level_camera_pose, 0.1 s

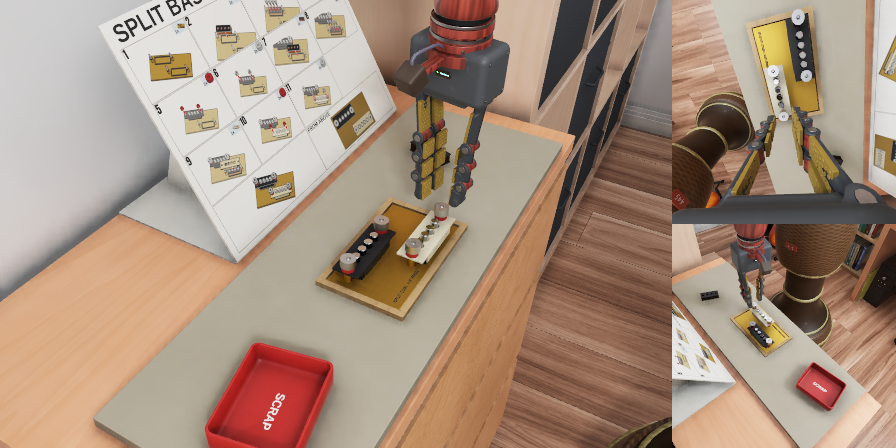R 126 469 650, 1 100 0, -76 1 65, 26. Camera 1335, 0 63 77, 100 0 0
R532617412501600500424501565026

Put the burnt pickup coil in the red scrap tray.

R532617417501600500410501544035
